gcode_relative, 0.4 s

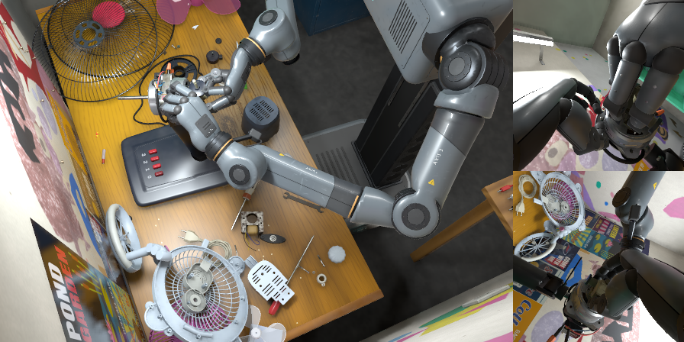R 576 10 408, 94 -20 -28, 21 98 -1, 29, tips 16 24 123, 26 70 125, 6 70 126, -14 43 57. L 643 29 440, 56 -71 -43, -12 45 -89, 7, tips 18 -27 107, 25 -58 108, 6 -44 66, -13 -42 59. Base. Camera 675 587 1384, -16 -35 -93, -95 32 4

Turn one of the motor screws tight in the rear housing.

T1 G91 G1 X0.0 Y0.0 Z0.0 A0.0 B0.0 C0.0 S14.4
T2 G91 G1 X-0.1 Y-0.5 Z-0.4 A-0.3 B0.0 C0.2 S2.7
T2 M100 (thumb) 0.0 -4.0 0.1
T2 M100 (index) -0.1 2.7 -1.2
T2 M100 (middle) 0.0 0.5 8.4
T2 M100 (ring) -0.1 2.1 7.4
